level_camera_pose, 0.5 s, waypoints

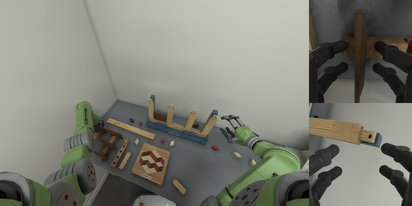R 402 509 341, -12 44 89, -14 -89 43, 58, tips 18 -37 146, 18 37 146, -18 37 147, -18 -37 146. L -461 766 473, 1 100 2, -34 3 -94, 37, tips 19 27 147, 18 -26 147, -18 -27 147, -18 27 147. Base. Head 0 45. Camera 828, 0 71 71, 100 0 0
R600627335488544589486411543058t500500500i500500500m500500500r500500500 L385692368501600502466503406037t500500500i500500500m500500500r500500500 B500500500 E500500

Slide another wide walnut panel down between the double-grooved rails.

Rr500499500 L385692368501600502466503406016t500488500i500511500m500511500r500489500
